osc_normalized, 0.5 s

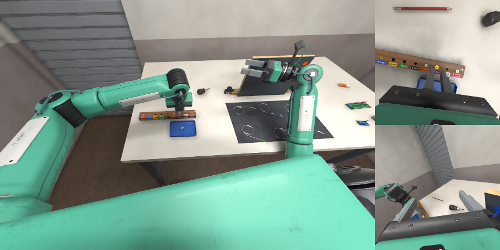R 567 -361 243, 62 78 -7, 76 -62 -19, 110. L 546 -64 60, 26 -3 -97, -13 -99 0, 16. Camera 126 -17 532, 56 -12 -82, -20 -98 0

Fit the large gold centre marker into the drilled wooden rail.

[0.000, 0.000, 0.000, 0.000, 0.000, 0.000, -1.00, 0.085, 0.000, -0.093, -0.008, 0.011, -0.012, 0.71]
